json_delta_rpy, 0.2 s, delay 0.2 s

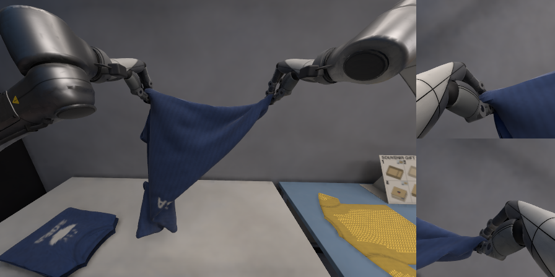R 592 -193 658, 65 14 -75, 73 16 66, 0, tips 17 39 135, 25 54 136, 9 57 138, -11 52 132. L 592 177 660, 65 -14 -75, -73 15 -66, 0, tips 17 -41 134, 26 -54 136, 5 -52 135, -11 -52 131. Base. Head 0 20. Camera 137 0 687, 94 0 -34, 0 -100 0

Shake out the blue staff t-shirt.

{"right": {"position": {"x": 67.4, "y": 0.3, "z": -24.0}, "rotation": {"roll": 0.1, "pitch": -1.4, "yaw": -0.3}, "thumb": {"thumb_x": 0.0, "thumb_y": 0.0, "thumb_z": 1.0}}, "left": {"position": {"x": 67.8, "y": 0.5, "z": -23.7}, "rotation": {"roll": -0.5, "pitch": -1.7, "yaw": -0.1}}, "base": {"forward": 0.5, "left": 0.0, "turn_left": 0.0}}
